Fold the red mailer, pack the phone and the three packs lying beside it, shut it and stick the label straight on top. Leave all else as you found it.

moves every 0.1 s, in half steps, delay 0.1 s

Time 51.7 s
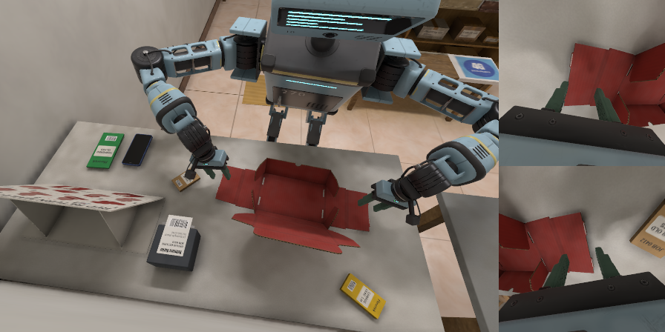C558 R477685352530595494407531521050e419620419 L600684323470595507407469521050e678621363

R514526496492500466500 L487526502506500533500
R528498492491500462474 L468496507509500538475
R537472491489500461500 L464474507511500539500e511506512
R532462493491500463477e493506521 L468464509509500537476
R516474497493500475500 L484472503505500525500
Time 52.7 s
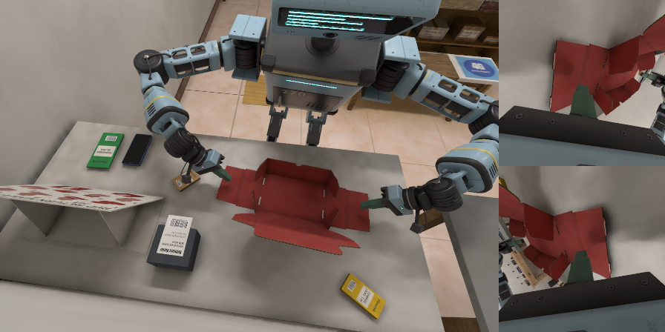C558 R484684350565574485427567516000e416629427 L595683324435574515428433516000e684627369

R492488504513500550540 L516488497487500448540
R487498502514500561540 L521498494484500438540
R482518503513500563535e527460435 L521518494486498439535
R484536503512500554500e531468436 L516536495487498448500
R489546501509500543500e528488444 L510546495491500457500
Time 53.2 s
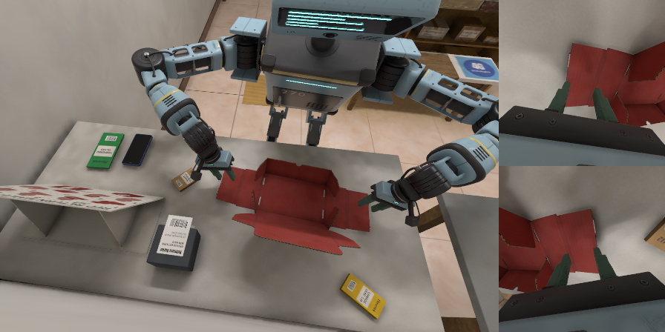C558 R481685351525597494406526521049e420621417 L599685323475597506406474521049e678621363

R496544501505500525500e517502466 L503542499495500475500
R502534501 L497534501
R514516496 L486516504498500499500
R523506495 L477506505
R520504496501500498500 L482502505
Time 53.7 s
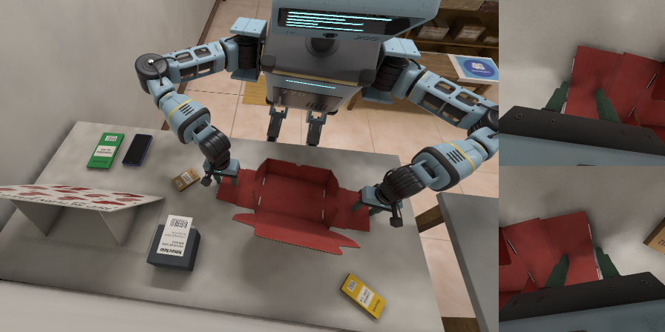C558 R481693351509600497403510521050e425620408 L598693324490600502403490522050e671621356

hold
hold
R511502497 L491500501
R511498497499500496500 L491496501
R513488498500500500500 L489486501500502500500
R513478498501500504500 L489476503499502496500e484480491
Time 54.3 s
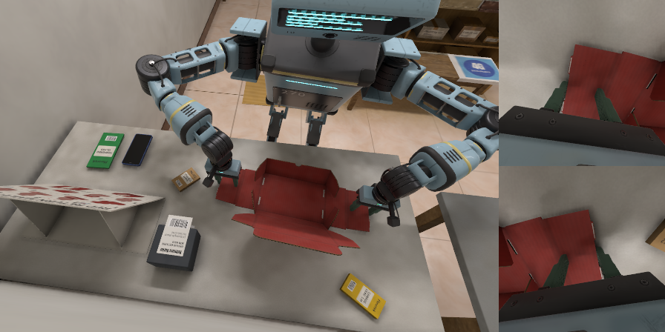C558 R482693351508600498403508522052e426620406 L598693324492600502403492521052e670621355

R516472497500498506500 L486472504498500493500
R518474497500498506500 L484474505498500493500
R520476496503500505500 L482478505498500493500
R520478496503500505500 L479478506498500493500
R522480497502500507500 L477480505500500494500
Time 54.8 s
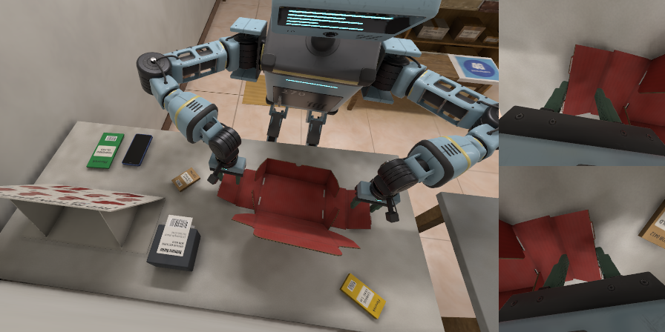C558 R484687350499600500402499522051e429615402 L596686324501600500402501521051e665616353

R525482495502500507500 L477482505500502494500
R525484495502498507500 L475484505498502493500
R522488497501498504500 L477488505497500495500
R506502500499500497500 L493500502501500503500
R489514503497500489500 L511514497503500511500
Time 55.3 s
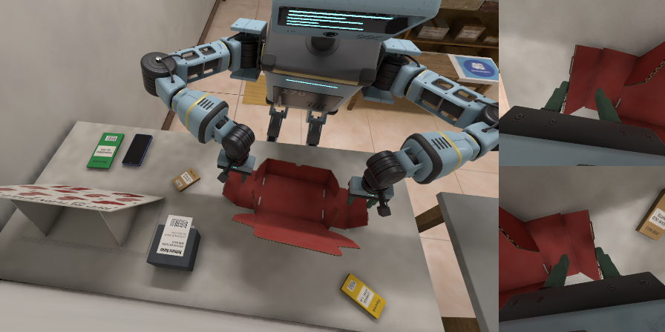C558 R488682349491600502403491521050e435611396 L591681325509600497403510521051e658612349

R480522504499500485500 L520522496504500514500
R480520504497500484500 L520520496505500516500
R479512506496500480500 L523512495506500521500
R475502505493500475500 L525502493506500527500
R471496505491500468500 L527496494506500533500
